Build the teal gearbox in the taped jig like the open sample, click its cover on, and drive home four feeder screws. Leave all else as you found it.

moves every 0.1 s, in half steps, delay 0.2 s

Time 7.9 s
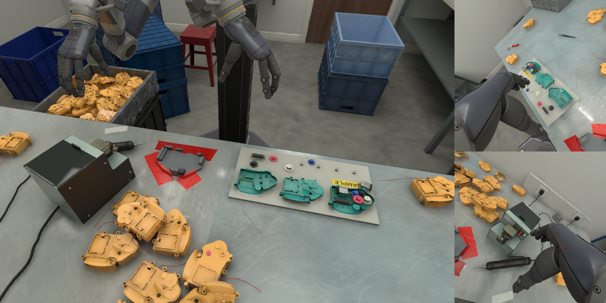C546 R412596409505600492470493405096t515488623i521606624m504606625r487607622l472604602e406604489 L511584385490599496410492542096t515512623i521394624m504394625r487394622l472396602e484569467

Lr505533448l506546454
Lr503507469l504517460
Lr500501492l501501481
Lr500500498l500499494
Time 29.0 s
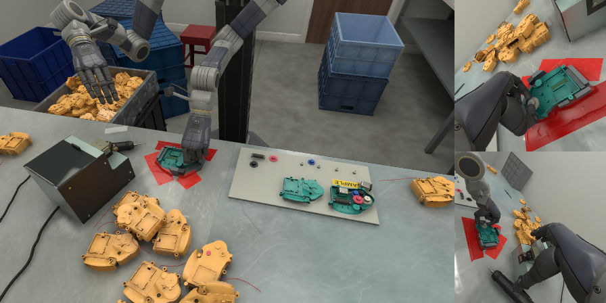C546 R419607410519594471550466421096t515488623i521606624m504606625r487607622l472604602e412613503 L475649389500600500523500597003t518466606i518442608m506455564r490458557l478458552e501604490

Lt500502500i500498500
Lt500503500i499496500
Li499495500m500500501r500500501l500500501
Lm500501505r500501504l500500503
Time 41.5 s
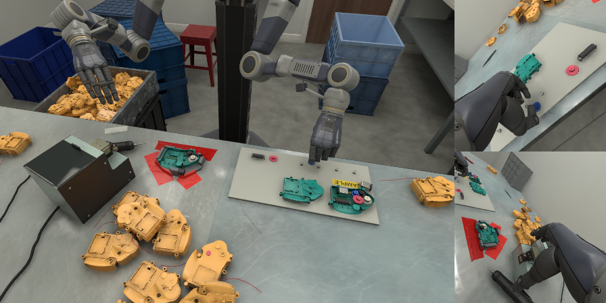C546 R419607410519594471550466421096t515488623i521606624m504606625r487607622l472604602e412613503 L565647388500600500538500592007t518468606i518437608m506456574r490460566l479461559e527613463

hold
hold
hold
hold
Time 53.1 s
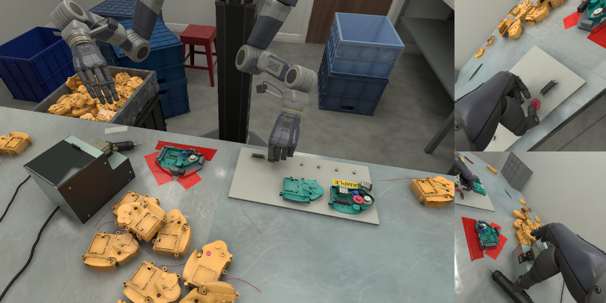C546 R419607410519594471550466421096t515488623i521606624m504606625r487607622l472604602e412613503 L537650391499600499539501592007t518469606i518437608m507457574r490460566l478461560e523617483

L501512502
L501514502
L503510500
hold
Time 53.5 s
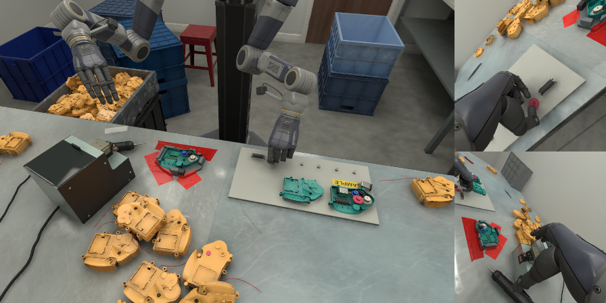C546 R419607410519594471550466421096t515488623i521606624m504606625r487607622l472604602e412613503 L537651391499600499539501592008t518470606i518437608m507457574r490460566l478461560e524618484

L501500502
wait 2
Lt500496500i501504500
Lt500495500i501505500
Li501505500
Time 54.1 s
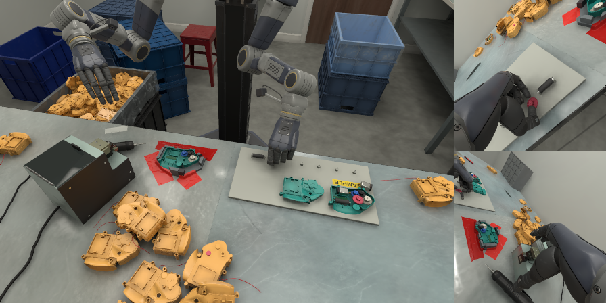C546 R419607410519594471550466421096t515488623i521606624m504606625r487607622l472604602e412613503 L537653391499600499539501592008t518470606i518437608m507457574r490460566l478461560e524618484

Li500505500
Lt500499500i500505500
Lt500499500i500505500
Lt500501500i500501499
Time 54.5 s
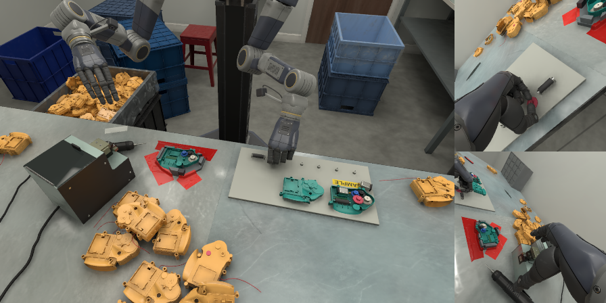C546 R419607410519594471550466421096t515488623i521606624m504606625r487607622l472604602e412613503 L537652391499600499539501592000t518465606i519443608m507457574r490460566l478461560e524618484

Lt500498498i500502497m500500498r500500498l501499498
Lm500500497r500500497
Lt501496498i501504498m500500497r500500497l501500497
Li500504499m500500497r500500497l500500498
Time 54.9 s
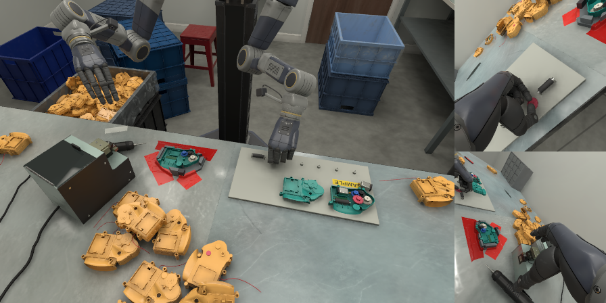C546 R419607410519594471550466421096t515488623i521606624m504606625r487607622l472604602e412613503 L537652391499600499539501592000t518465606i519445607m507457573r490460565l479461559e524618484

Lt500498500i500502500m500500497r500500497l500500498
Lm500500497r500499498l500500498
Ll500499498
Lt500498499
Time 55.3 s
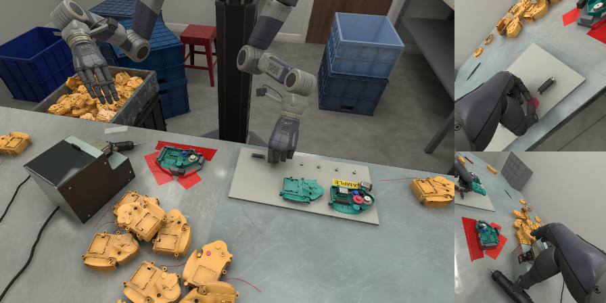C546 R419607410519594471550466421096t515488623i521606624m504606625r487607622l472604602e412613503 L537652391499600499539501592000t518465606i519445608m507457569r490460561l479460556e524618484

L501498502t500497499i500503499
L501484502i501504499m500499499r499499499
L497468502t500498499i500502499
L481458501500502500500
L464454501500504500500
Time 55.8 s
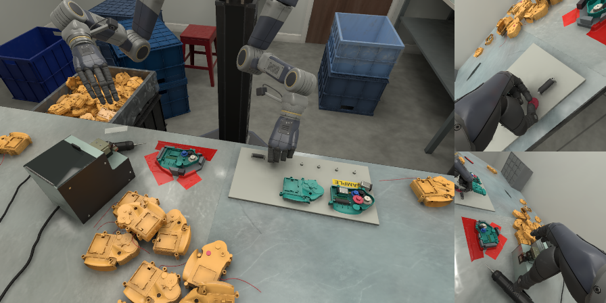C546 R419607410519594471550466421096t515488623i521606624m504606625r487607622l472604602e412613503 L537651391499600499539501592000t518465606i519445608m507456568r490459560l479459554e524618484

L446458499500506500500m500500501r500500501e467484491
L430468498500508500500e466484497
L417480497502510499500e470486502
L413488498502510499500e473486504
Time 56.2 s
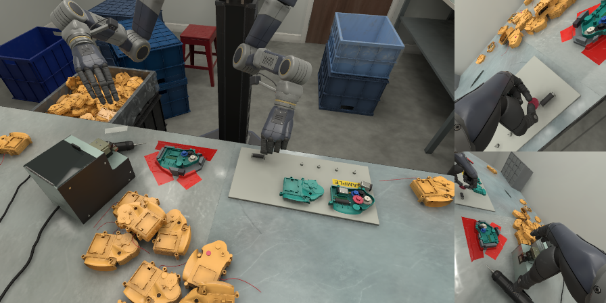C546 R419607410519594471550466421096t515488623i521606624m504606625r487607622l472604602e412613503 L529642391499600499541501591000t518465606i519445608m507456567r490458560l478459554e519615482

L408492498500510500500e473486507
L406496498498510501500e473484507
L403498497498510501500
L403500497500510500500
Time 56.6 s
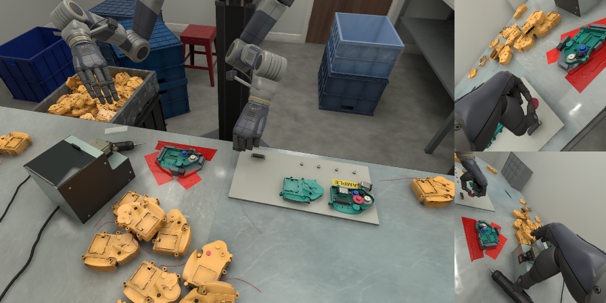C546 R419607410519594471550466421096t515488623i521606624m504606625r487607622l472604602e412613502 L509639390500600500548500588000t518465606i519445608m507456568r490459560l478459554e513612483

L406502498500510500500
L407504497500510500500e472478495
L417508497500510500500e474478494
L428510499498508501500e481482494
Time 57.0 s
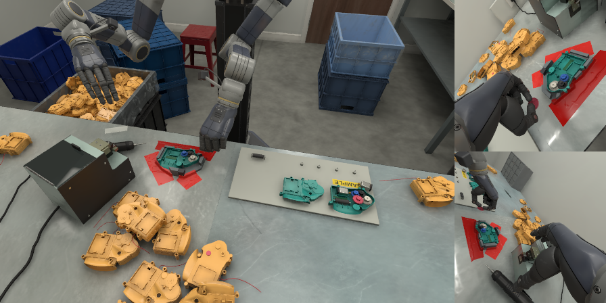C546 R419607410519594471550466421096t515488623i521606624m504606625r487607622l472604602e412613503 L488639389500600500555500584000t518465606i519445608m507456568r490459560l478459554e507608483

L446516499498506501500
L461520500
L481520501500502500500
L494516502
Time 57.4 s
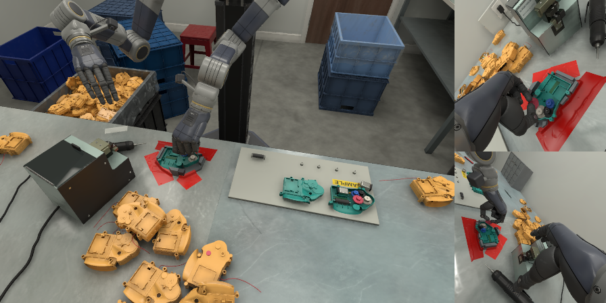C546 R419607410519594471550466421096t515488623i521606624m504606625r487607622l472604602e412613503 L471642388500600500560500580000t518465606i519445608m507456568r490459560l478459554e503604482

L501510502
hold
hold
hold
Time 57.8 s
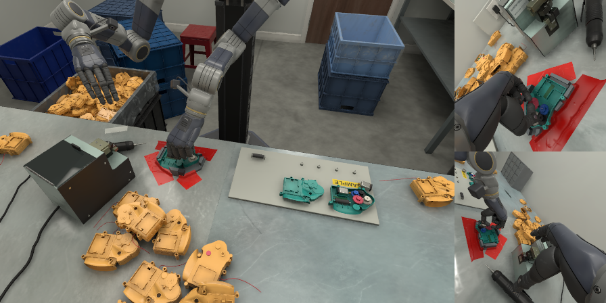C546 R419607410519594471550466421096t515488623i521606624m504606625r487607622l472604602e412613503 L468645388501600500561499579000t518465606i519445608m507456568r490459560l478459554e503605482

L503500500
L503504500
L503506500
L503508500
L501508502
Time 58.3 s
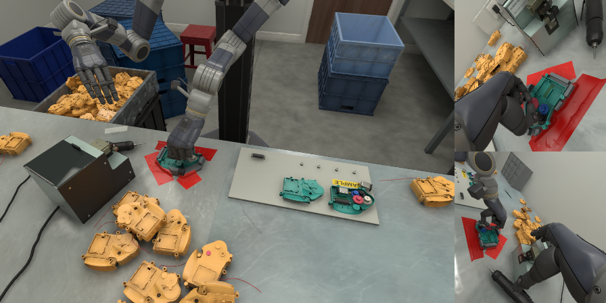C546 R419607410519594471550466421096t515488623i521606624m504606625r487607622l472604602e412613503 L468646388501600500561500579000t518465606i519445608m507456568r490459560l478459554e503605482

L501508502
hold
hold
hold
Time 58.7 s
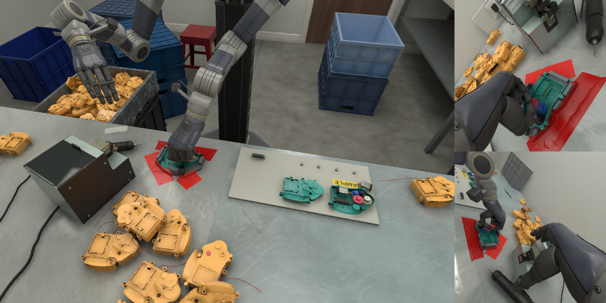C546 R419607410519594471550466421096t515488623i521606624m504606625r487607622l472604602e412613503 L468648388501600500561500579000t518465606i519445608m507456568r490459560l478459554e504605482

Li500501500
Lt500499500i500501500
Lt500502500i500498500
Lt500504500i500497499
Lt500505500i499494500m500500501l500500501
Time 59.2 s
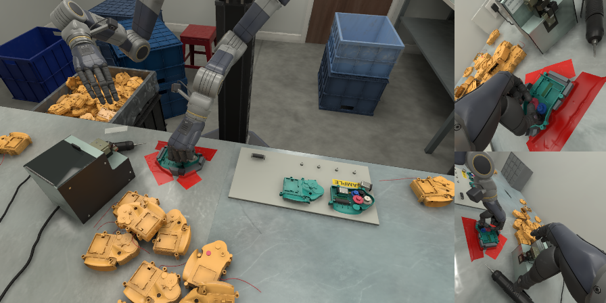C546 R419607410519594471550466421096t515488623i521606624m504606625r487607622l472604602e412613503 L468648388501600500561500579000t518465606i519445608m507456568r490459560l478459554e504605482

Lt500501500i499495500m500501503r500500502l500500502
Lm500501504
Lr500500502l500500502
Lm499500502r500500502
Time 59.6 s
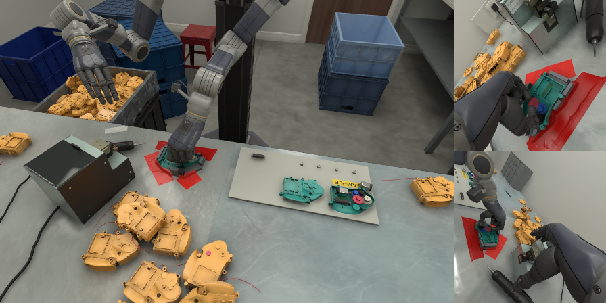C546 R419607410519594471550466421096t515488623i521606624m504606625r487607622l472604602e412613503 L468648388501600500561500579006t518469606i518440608m507456569r490459561l478459555e504605482

Lm499500502r500500502l500500502
L503490500r500500502
L503476500
L514466502498498501500r500501501l501501501
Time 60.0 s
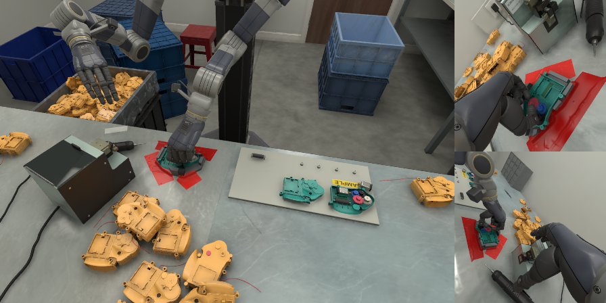C546 R419607410519594471550466421096t515488623i521606624m504606625r487607622l472604602e412613503 L468648388501600500561499579005t518468606i518438608m506457573r490459564l478459558e504605482

L535462505497492502500r500501501
L557470509495488503500e508510519
L575480509495484503500
L585490509495482503500l500501501
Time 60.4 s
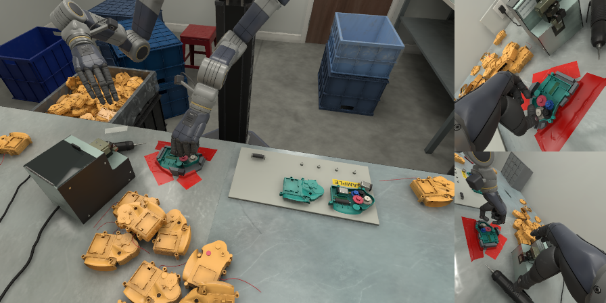C546 R419607410519594471550466421096t515488623i521606624m504606625r487607622l472604602e412613503 L473641389499600498557502582005t518468606i518438608m506457573r490459565l478460559e504606483

L592494509492480503500
L596498508492480503500e540528526
L597500510493480505500e542526525
L596504511493480505500e549528524
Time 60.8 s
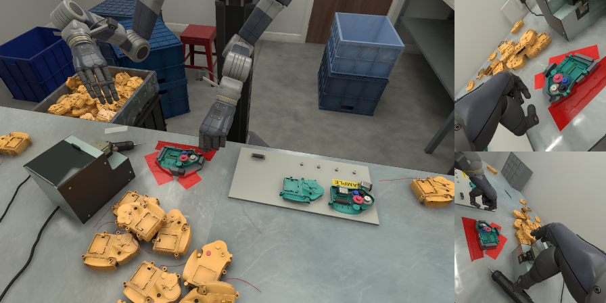C546 R419607410519594471550466421096t515488623i521606624m504606625r487607622l472604602e412613503 L492639390497600493545508589005t518468606i518438608m506457573r490460566l478461560e511611489

L595508509492478503500e556526527
L587514510492480503500e557524526
L577520509495484503500e557520526
L559526508497488502500
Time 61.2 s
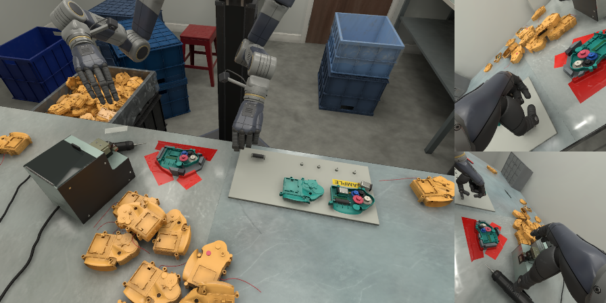C546 R419607410519594471550466421096t515488623i521606624m504606625r487607622l472604602e412613503 L513640392496599486530514594005t518468606i518438608m506457573r490460566l478461560e522617495

L539532504496492501500
L521532502497494500500
L510526503
L504518502
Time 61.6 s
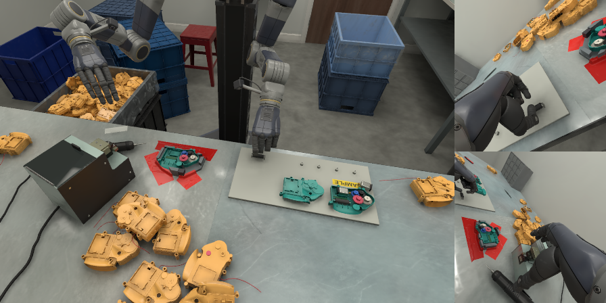C546 R419607410519594471550466421096t515488623i521606624m504606625r487607622l472604602e412613503 L524646393496598482522518596005t518468606i518438608m506457573r490460566l478461560e533621500

hold
hold
hold
L500506503t500503501i500497500
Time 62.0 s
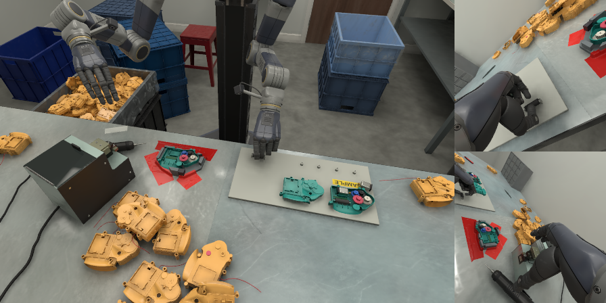C546 R419607410519594471550466421096t515488623i521606624m504606625r487607622l472604602e412613503 L524649393496598483521518596005t518468606i518438608m506457573r490460566l478461560e533620502

L498512501
L500512500t500503500m500500501
L502510499
hold
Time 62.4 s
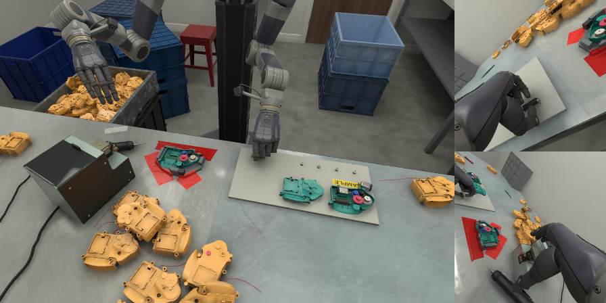C546 R419607410519594471550466421096t515488623i521606624m504606625r487607622l472604602e412613503 L524651393496598483521518596009t517470607i518436608m506457574r490460566l478461560e532620502

hold
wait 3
L500500503
hold
hold
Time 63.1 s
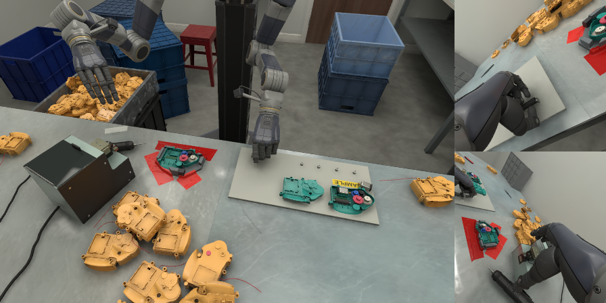C546 R419607410519594471550466421096t515488623i521606624m504606625r487607622l472604602e412613503 L524652392496598483521518596010t518471606i518435608m506457574r490460566l478461560e533620502

hold
Lt500495500i500505500
hold
Li501505500
Li501506500
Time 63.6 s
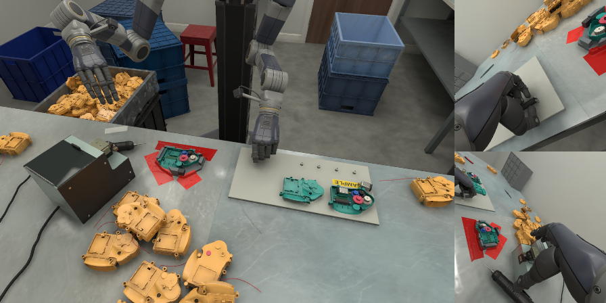C546 R419607410519594471550466421096t515488623i521606624m504606625r487607622l472604602e412613503 L524652392496598483521518596006t518469606i518437608m506457574r490460566l478461560e532620502

Lt500499500
Lt500504500i500506500
Lt500501499i500502498
Lt500497498i500503497m500499498r500500499l501499498
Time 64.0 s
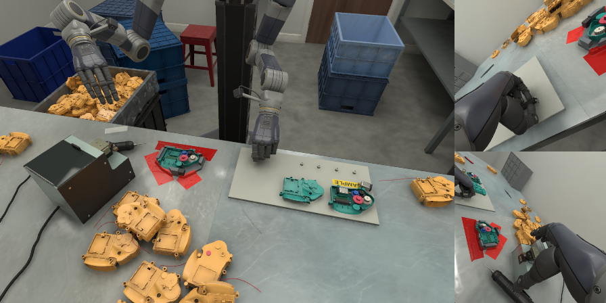C546 R419607410519594471550466421096t515488623i521606624m504606625r487607622l472604602e412613503 L524652392496598483521518596001t518466606i519443609m506457574r490460566l478461560e532620502

Lt500494498i501505496m500500497r500500497
Lt501495498m500500497l501499497
Lt500495498i501506497m500500497r500500497
Li501507497m500500497r500500497l501500498
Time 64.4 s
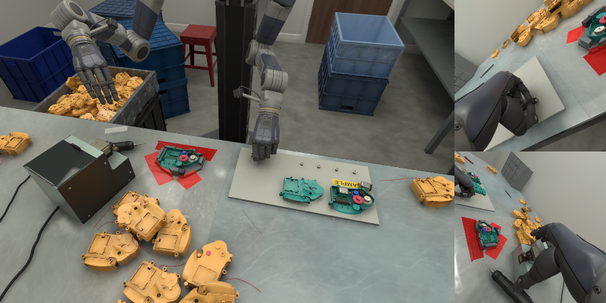C546 R419607410519594471550466421096t515488623i521606624m504606625r487607622l472604602e412613503 L524652392496598483521518596001t518466606i519444608m506457572r490460564l479460558e532620502

Lm500500497l500500498
Lm500500497r500500497l500500498
hold
Lm500500497r500499497l500499498
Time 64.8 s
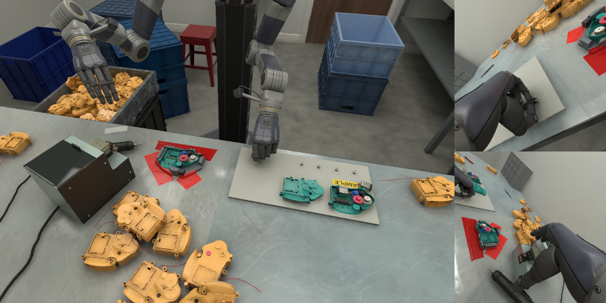C546 R419607410519594471550466421096t515488623i521606624m504606625r487607622l472604602e412613503 L524652392496598483521518596000t517466606i519444608m506457568r490460561l479460555e532620502

hold
L501490502m500500497r500499498l500499498
L501476502
L491462501
L471456501503500500500m500499499r500499499l500499499
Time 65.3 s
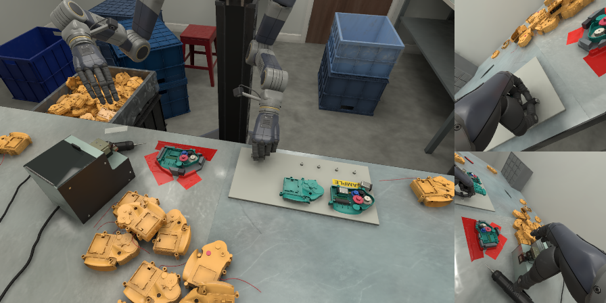C546 R419607410519594471550466421096t515488623i521606624m504606625r487607622l472604602e412613503 L524651392496598483521518596000t517466606i519444608m506456564r490459557l478459552e532620502

L448460500504500499500
L434470497504500499500
L422478496504500499500
L414484496504500499500
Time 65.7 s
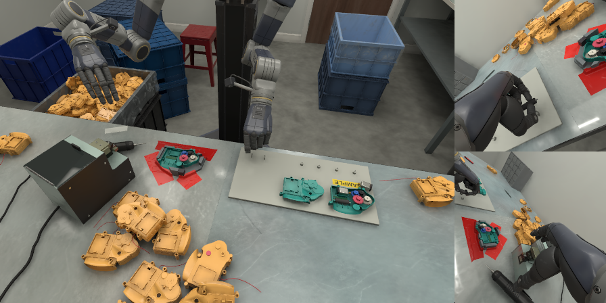C546 R419607410519594471550466421096t515488623i521606624m504606625r487607622l472604602e412613503 L515642392496599485521516596001t517466606i519444608m506456563r490458556l478458551e528619499

L409490495506500498500
L406494495506500498500e433462488
L404498496506502498500e438460488
L404500496506502498500e448460485
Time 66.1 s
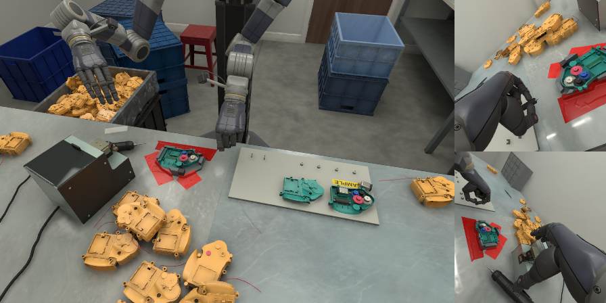C546 R419607410519594471550466421096t515488623i521606624m504606625r487607622l472604602e412613503 L496639391497599489521511597001t517466606i519444608m506455563r490458556l478458551e514613496

L405502493504500499500e454462483
L406506495504500499500e459462480
L413512498506500501500
L424516497506500501500
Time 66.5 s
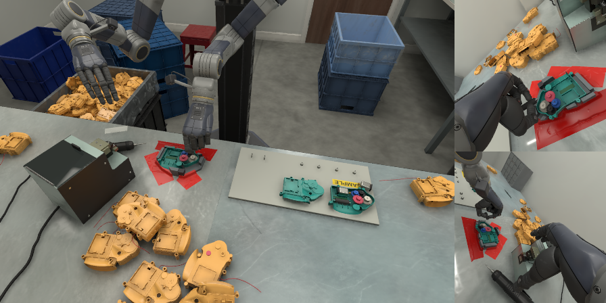C546 R419607410519594471550466421096t515488623i521606624m504606625r487607622l472604602e412613503 L474640389499600494522506597001t517466606i519444608m506455563r490458556l478458551e502604493

L442522497504500499500
L463528499
L478528500
L492524503
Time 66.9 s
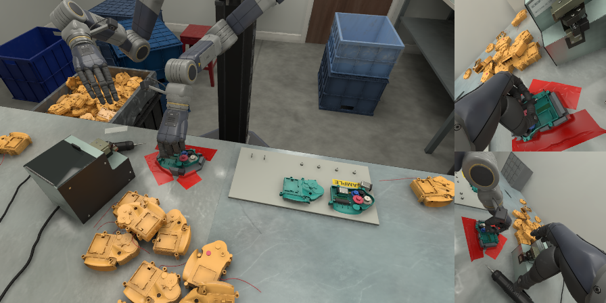C546 R419607410519594471550466421096t515488623i521606624m504606625r487607622l472604602e412613503 L458645389499600498522502598001t517466606i519444608m506455563r490458556l478458551e496598487

L501514502
L503506500
hold
hold
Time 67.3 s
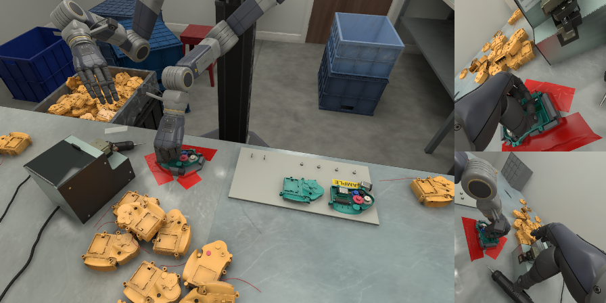C546 R419607410519594471550466421096t515488623i521606624m504606625r487607622l472604602e412613503 L456649389499600498522502598001t517466606i519444608m506455563r490458556l478458551e496599486

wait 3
L504498502
hold
L503498500
hold
hold
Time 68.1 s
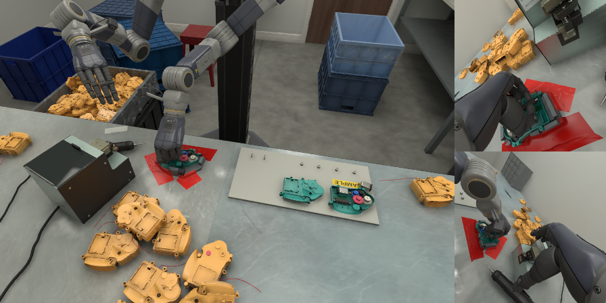C546 R419607410519594471550466421096t515488623i521606624m504606625r487607622l472604602e412613503 L457649388499600498522502598001t517466606i519444608m506455563r490458556l478458551e497599486

L501502502
L502508499
L502510499
L503506500
hold
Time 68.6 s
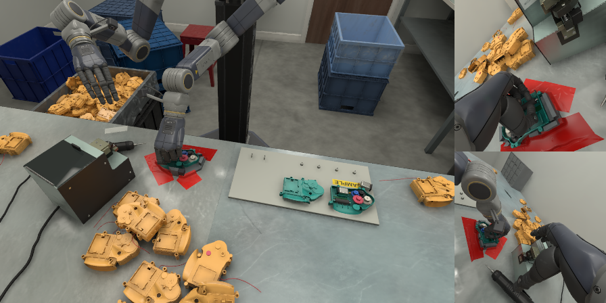C546 R419607410519594471550466421096t515488623i521606624m504606625r487607622l472604602e412613503 L456650388499600498522502598001t517466606i519444608m506455563r490458556l478458551e497599486

L502500503
L501500502
hold
hold
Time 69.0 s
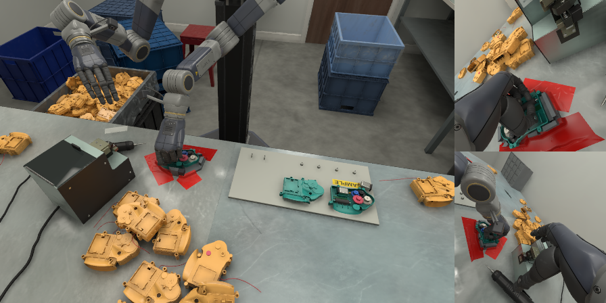C546 R419607410519594471550466421096t515488623i521606624m504606625r487607622l472604602e412613503 L456651388499600498522502598001t517466606i519444608m506455563r490458556l478458551e497599485

hold
hold
Lt501496498i501506496r499499499
Lt500498499i500503498r500499500
